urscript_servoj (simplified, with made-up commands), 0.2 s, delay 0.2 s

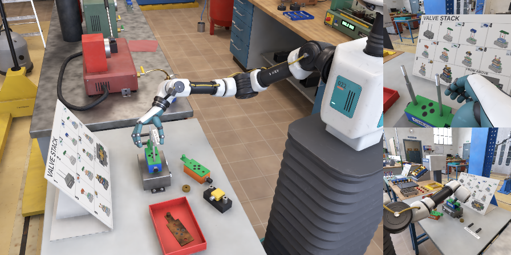R joints 17 48 85 80 -57 10, 539 -409 944, 15 61 -78, 99 -14 8, 66, tips 15 6 125, 21 87 126, 4 87 125, -13 88 122, -27 90 109. Torso joints 382. Base. Camera 906 539 1725, -41 -71 -58, -88 48 2
servoj([0.2902, 0.8386, 1.4850, 1.3899, -0.9906, 0.1692])
rq_move(79)
set_thumb([0.015, 0.006, 0.125])
set_index([0.021, 0.087, 0.126])
set_middle([0.004, 0.087, 0.125])
set_ring([-0.013, 0.088, 0.122])
set_little([-0.027, 0.090, 0.109])
set_torso([0.382])
set_base([0.000, 0.000, 0.0000])

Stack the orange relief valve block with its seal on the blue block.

servoj([0.1905, 1.0533, 1.5413, 1.6472, -1.0781, 0.0116])
set_little([-0.028, 0.089, 0.109])
set_base([0.000, 0.000, -0.0003])
